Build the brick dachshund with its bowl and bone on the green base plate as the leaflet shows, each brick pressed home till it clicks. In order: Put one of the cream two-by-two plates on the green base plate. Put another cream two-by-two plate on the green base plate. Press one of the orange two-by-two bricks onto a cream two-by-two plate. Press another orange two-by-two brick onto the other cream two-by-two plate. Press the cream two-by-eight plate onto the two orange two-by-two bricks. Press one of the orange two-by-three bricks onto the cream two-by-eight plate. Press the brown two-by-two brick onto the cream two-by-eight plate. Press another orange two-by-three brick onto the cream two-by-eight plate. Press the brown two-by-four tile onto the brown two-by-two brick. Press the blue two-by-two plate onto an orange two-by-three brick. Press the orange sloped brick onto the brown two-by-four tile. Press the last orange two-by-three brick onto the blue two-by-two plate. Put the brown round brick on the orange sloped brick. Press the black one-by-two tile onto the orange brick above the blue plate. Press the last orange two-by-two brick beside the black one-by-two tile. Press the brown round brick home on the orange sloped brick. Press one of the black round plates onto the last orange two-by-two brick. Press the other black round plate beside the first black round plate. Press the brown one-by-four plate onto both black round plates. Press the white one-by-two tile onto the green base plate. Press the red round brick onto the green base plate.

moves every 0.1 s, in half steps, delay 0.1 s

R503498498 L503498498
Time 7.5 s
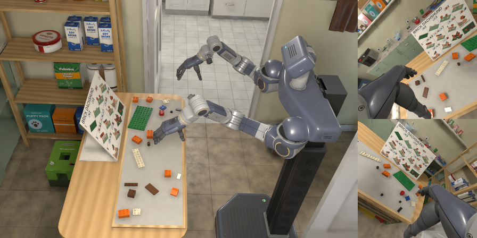C542 R526782646500600500400500500096t515488623i521606624m504606625r487607622l472604602e604780678 L502779527500600500600500500096t515512623i521394624m504394625r487393622l472396602e575776558

B502497500
B508489500
R500500500 L500500500 B516477500
B524466500
B530458499
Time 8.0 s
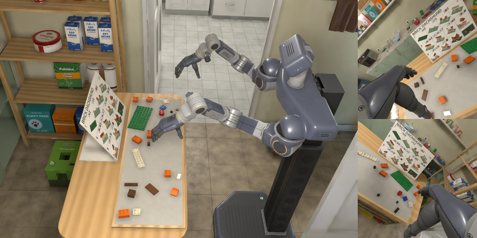C542 R523781651500600500400500500096t515488623i521606624m504606625r487607622l472604602e600780683 L498778532500600500600500500096t515512623i521394624m504394625r487393622l472396602e572776563

B533453499
B535450500
B535451500
B533454499
B528460499
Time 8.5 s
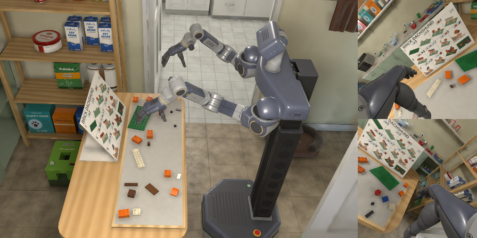C542 R504782679500600500400500500096t515488623i521606624m504606625r487607622l472604602e583780708 L479779560501600499600499499096t515512623i521394624m504394625r487393622l472396602e554776589

B523467500
B516477500
B508488500
hold
hold
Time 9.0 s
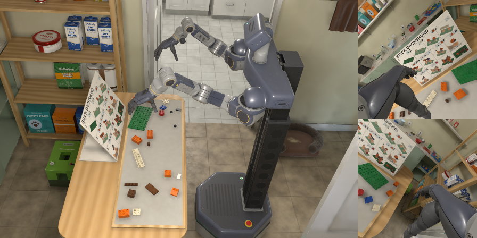C542 R494782693500600499400500501096t515488623i521606624m504606625r487607622l472604602e572780724 L469779574501600499600499499096t515512623i521394624m504394625r487393622l472396602e543776604

hold
hold
hold
hold
hold
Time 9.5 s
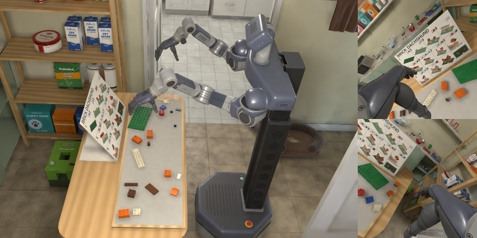C542 R495782692500600500400500500096t515488623i521606624m504606625r487607622l472604602e572780724 L470779573501600500600499499096t515512623i521394624m504394625r487393622l472396602e544776604

hold
hold
hold
L501498497
L497494495501498502500
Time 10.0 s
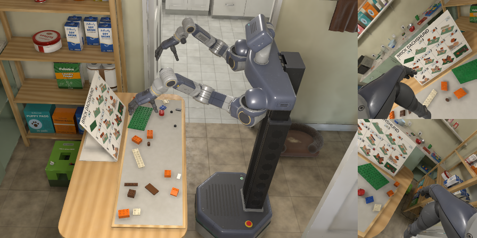C542 R495782692500600500400500500096t515488623i521606624m504606625r487607622l472604602e572780724 L470779573500600500600500499096t515512623i521394624m504394625r487393622l472396602e544776604

L489486488501492504500e488506486
L482476478503488508500e477510474
L477470470504484509500e467508462
L469464463502480510500e464510455
L466462458504476512500e460512445
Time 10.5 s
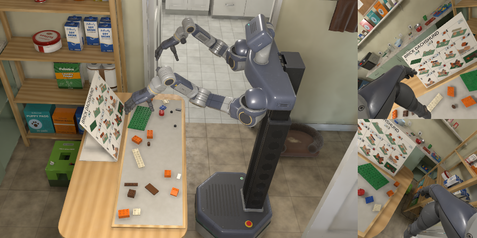C542 R495782692500600500400500501096t515488623i521606624m504606625r487607622l472604602e572780724 L465773568495600501599505510096t515512623i521394624m504394625r487393622l472396602e539777599

L464464452504474512500e457514435
L464468445504472512500e456514423
L462474439505468511500e459516414
L463484433504466509500e464518403
L466498426505464507500e470518397
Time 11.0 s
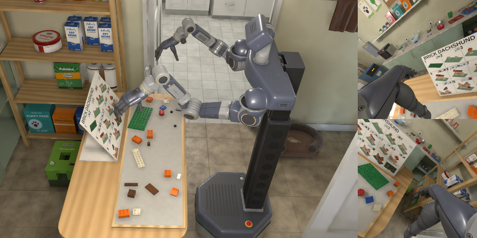C542 R495782692500600500400500501096t515488623i521606624m504606625r487607622l472604602e572780724 L453765554484599501592514536096t515512623i521394624m504394625r487393622l472396602e528780581

L470514418505462504500e478518391
L476532409506460501500e487518387
L483548402506456498500e498518385
L492560394507454495500e506514386
L502572384507452493500e516512389
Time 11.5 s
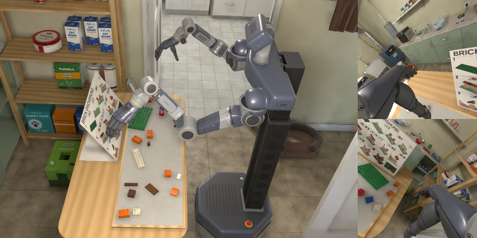C542 R495782692500600500400500500096t515488623i521606624m504606625r487607622l472604602e572780724 L446773530484599499571513569096t515512623i521394624m504394625r487393622l472396602e523785551

L516582379507452493500e523512396
L528586379507450493500e530512403
L536586380506450491500e534506413
L547584385506452491500e537506423
L553578395504456492500e538506435
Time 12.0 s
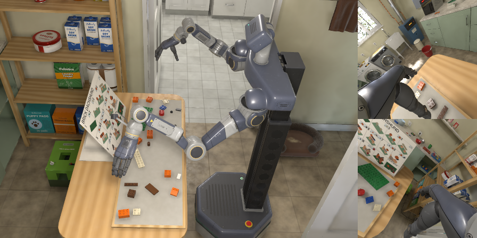C542 R495782692500600500400500501096t515488623i521606624m504606625r487607622l472604602e572780724 L452796498493600499533503594096t515512623i521394624m504394625r487393622l472396602e530789523

L555570408503460493500e537506445
L553558422501466494500e531502454
L547548438501472494500e525502466
L538534454499478496500e518502477
L525522470501486497500e510498486
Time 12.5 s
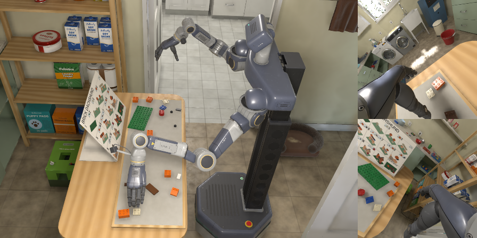C542 R495782692500600500400500501096t515488623i521606624m504606625r487607622l472604602e572780724 L466813476499600500501500600096t515512623i521394624m504394625r487393622l472396602e540790509

L512508486
L505500497500498500500
hold
hold
L501498502
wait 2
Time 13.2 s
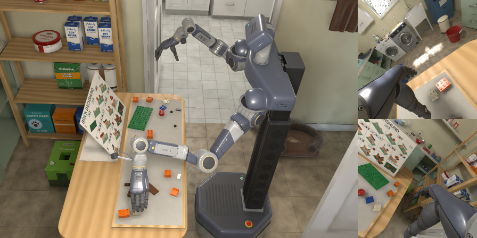C542 R495782692500600500400500501096t515488623i521606624m504606625r487607622l472604602e572780724 L468815474500600500496500600096t515512623i521394624m504394625r487393622l472396602e541790506

L504498502
hold
L503498501
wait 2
Rm500499500
Ri498500500m500485500r500492501l500499501
Ri496500500m500453485r500462496l502480507
Ri495500500m501446465r502438470l505448498
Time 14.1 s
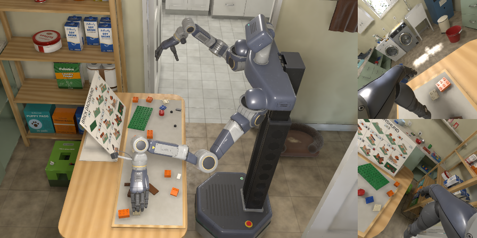C542 R495782692500600500400500501096t515488623i521606624m504602626r487604622l472604602e572780724 L468815474500600500496500600096t515512623i521394624m504394625r487393622l472396602e541791507

Rm502461454r503449450l507439471
Ri498500500m502484466r503477453l505462452
Rl502489465
Rr500500492l500501484
hold
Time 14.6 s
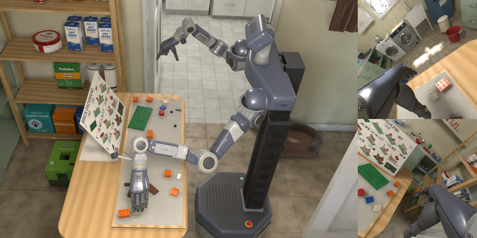C542 R495782692500600500400500501072t515488623i515605624m506544576r490540569l479538565e572780724 L468815474500600500496500600096t515512623i521394624m504394625r487393622l472396602e541791507

Rr500500499 Lm500501500
Rl500500499 Li498500500m500515500r500508501l500501501
Li496500500m500547485r500538496l502520507
Li495500500m501554465r502562471l505552498
Lm502539454r502551451l507561471
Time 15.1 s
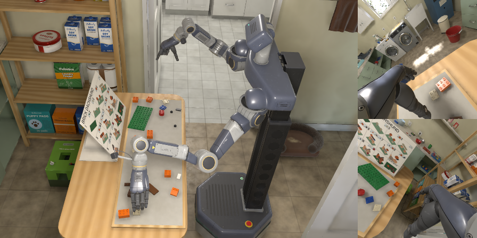C542 R495782692500600500400500501072t515488623i515606624m506543575r490540566l478539560e572780724 L468815474500600500496500600091t515512623i519394624m504417623r487409622l472402605e541791507

Li498500500m502516466r503523453l505538452
Ll502511465
Ll500499484
Lr500500498
R503510493500498500500t500508502i500492502 L503510501t500492501i500508501r500500499l500500497
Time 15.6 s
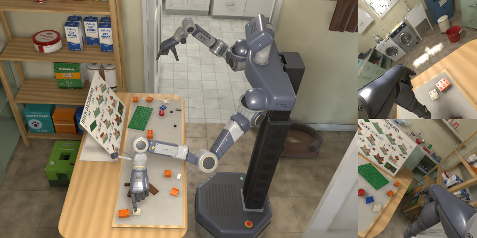C542 R495782692500600500400500501072t515488623i515606624m506543575r490540566l478539560e572780724 L468815474500600500496500600072t515512623i515395624m506457575r490460567l479461562e541791507

R501530484500494500500t500512502i500489502 L503528501t500488502i500511502
R502554474500488500500t500511501i500487501 L502546499t500487501i500513501
R501576463500482500500t500509498i500489494 L502558499t500489497i500513492
R502590454500474500500t500509493i500490489e521562478 L503560501t500490491i500511488
R503596452501470502500t500511487i501489483e526560475 L503548501t501488483i501511484
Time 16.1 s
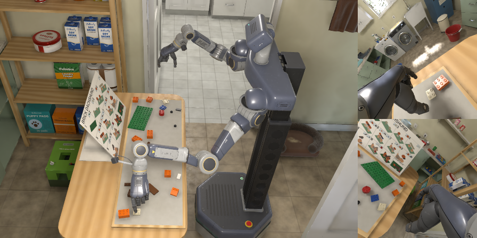C542 R495793686501600500400501492050t515501624i515589624m506543575r490540566l478539560e574788721 L468824474500600500496500600047t515497624i515412624m506457575r490460566l478461560e543795508

R503596452501468502500t501511485i501490488 L503530501501502502500t500491486i501510490
R503596452498468501500t501511489i501490494 L503514501t500489491i501510495
R502590457498472501500t500506496i499500500 Lt499498499i499499500r500500499
R501580460500478500500t500508497i501495498m500500498r500500498l501500498 Lt501491497i501507497m500500497r500500497l501499498
R502566467500484500500t500503498i500498499m500500499r499500500l501500500e511526480 Lt501496499i501503499m500499500r499500500l501500500
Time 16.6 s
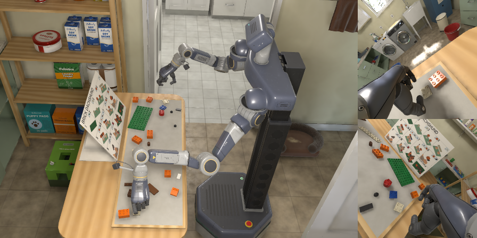C542 R495819673500600500407500464025t516519608i516574608m506543575r490540566l478539560e581804713 L469832474500600500497500600024t516481607i516427608m506457575r490460566l478461560e545798509

R501552477500490500500t500506497i501491497m500500498r500500499l500500499 Lm500500501r500500501l500500501
R502534489500494500500t501511496i502487495m500500497r500500497l500500497 Li500502500m500500501r500500501l500500501
Rt501499501i500501501m500500501r500500501l500500501 Lt500493498i501509497m500500497r500500497l500500498
R503502501t500496502l500500501 Lt499500500i500499501m499500500r500500501l501500500
R503498501r500500502 Lt500502500m500500501r500500501l500500501
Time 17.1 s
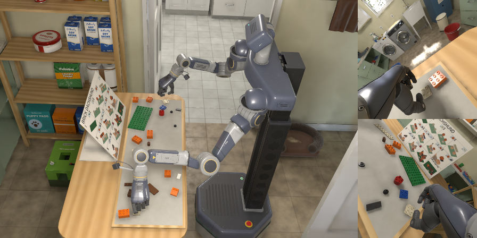C542 R495831668500600500410500455010t517529604i518563605m506543572r490540564l479539558e583809709 L468831474500600501497499600015t517475606i518434606m506457573r490460565l479461559e545798509

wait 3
R503498501
hold
hold
R499504503
R498514504
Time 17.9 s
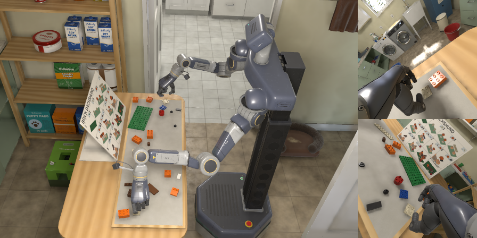C542 R495831668500600500410500456019t517523606i517571608m506543574r490540566l478539559e583809709 L468831474500600500497500600019t517477606i517430608m506457574r490460566l478461560e545798509

R498526504500502500500
R499534503
R501536502
R501536502
R503528501
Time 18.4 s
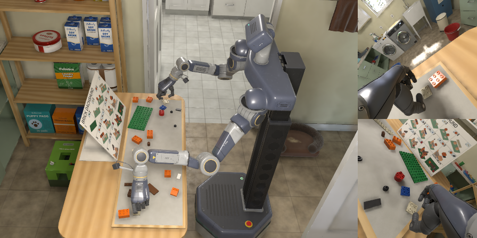C542 R494839669500600500410500457019t517523606i517571608m506543574r490540566l478539559e585812706 L468831474500600500497499600019t517477606i517430608m506457574r490460566l478461560e545798509

R502518499
hold
hold
R501498502
hold
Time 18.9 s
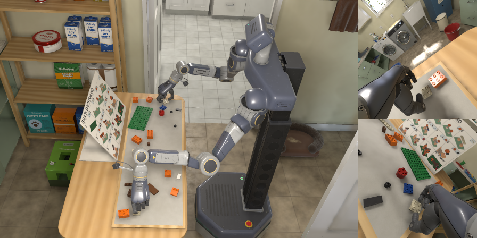C542 R494843669500600500410500457019t517523606i517571608m506543574r490540566l478539559e587814705 L468831474500600501497499600019t517477606i517430608m506457574r490460566l478461560e545798509

Rt501504500i500496500
R503500501t501505500i500495500
Ri501495500
Ri500495500
Rt500501500i500495500
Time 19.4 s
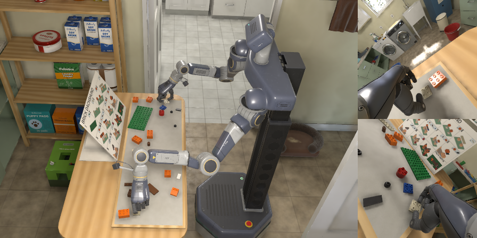C542 R494843669500600500410500456012t517527607i518566608m506543574r490540566l478539559e587814705 L468831474500600501497499600019t517477606i517430608m506457574r490460566l478461560e545798509

Rt499499499i500499499
Rt500502498i501497498m500500497r500501498l501500498
Rt500503498r500500497
Rt501504499i501496499m500500497r500500497l501501497
Ri500496500m500500497r500500497
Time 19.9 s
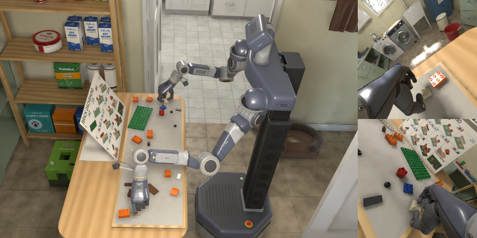C542 R494843669500600500410500456009t517529605i518562606m506543571r490540564l479539557e587814705 L468831474500600500497499600019t517477606i517430608m506457574r490460566l478461560e545798509

Rt500503499i500496499m500500497r500500497l500500498
Rt500503499m500500497r500500497l500500498
Ri501495498m500500497r500500497l500500498
Rm500500497r500501497l500501498
hold
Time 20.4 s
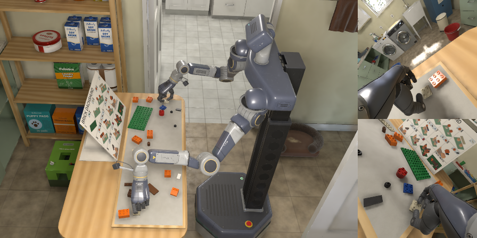C542 R494843669500600500410500456008t518530606i518562608m507543566r490540559l479540554e587814705 L469831474500600501497499600019t517477606i517430608m506457574r490460566l478461560e545798509

Rm500501497r500501498l500501498
hold
hold
R502498499m500501499r499501499l500501499
R502480499
R497458495501502502500e480482516
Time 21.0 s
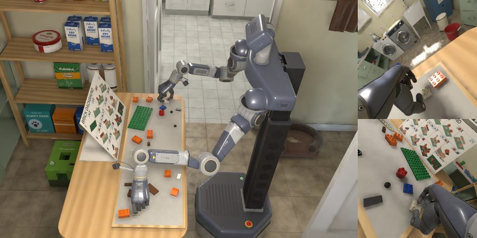C542 R494843669500600500410500457008t518531606i518562608m507545563r490541557l478541551e587814705 L469831474500600500497499600019t517477606i517430608m506457574r490460566l478461560e545798509

R475458478501514502500e456482511
R455472460500528500500e434488497
R447488452500536500500e425494484
R444496451498538501500e427496475
R446500454498538501500
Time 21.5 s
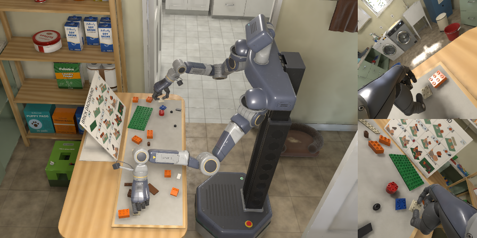C542 R486835662500600500404501473008t518531606i518562608m507545562r490542556l478542551e574811705 L469831474500600500497500600019t517477606i517430608m506457574r490460566l478461560e545798509

R449502455501536502500 L503496501
R448500453501536502500
R447500452500536500500
R449504455498532501500
R454506459499526503500
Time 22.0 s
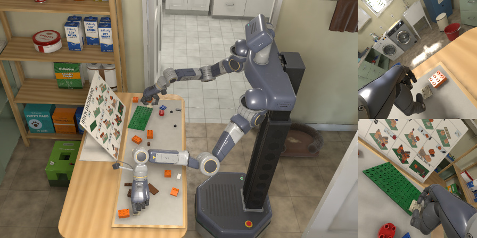C542 R470836649501600500400501507008t518531606i518562608m507545562r490542556l478542551e554808695 L469831474500600500497500600019t517477606i517430608m506457574r490460566l478461560e545798509

R469514473501516502500
R486520488501508502500
R496514498
hold
hold
